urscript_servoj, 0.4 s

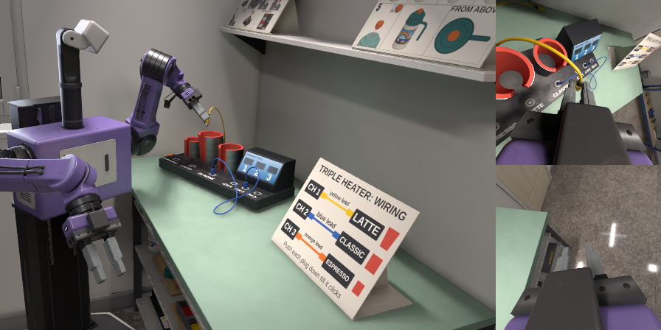R joints 125 57 65 95 56 74 -149, 658 -329 190, 68 -11 -73, -16 -99 0, 30. L joints 155 -7 -121 130 101 -119 -45, 137 522 272, 74 13 -66, 54 -71 46, 14. Torso joints 628. Base. Camera 1308 -805 688, -55 77 -32, 80 60 6
servoj([2.1740, 0.9863, 1.1268, 1.6586, 0.9717, 1.2853, -2.6066]) # right
rq_move(173) # right
servoj([2.7064, -0.1304, -2.1058, 2.2621, 1.7587, -2.0785, -0.7870]) # left
rq_move(218) # left
set_torso([0.628])
set_base([0.000, 0.000, 0.0000])

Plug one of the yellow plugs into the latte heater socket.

servoj([2.7105, 0.1443, -2.2118, 2.3758, 1.7712, -2.0524, -1.5945]) # left
rq_move(255) # left
set_base([0.000, 0.000, 0.0003])
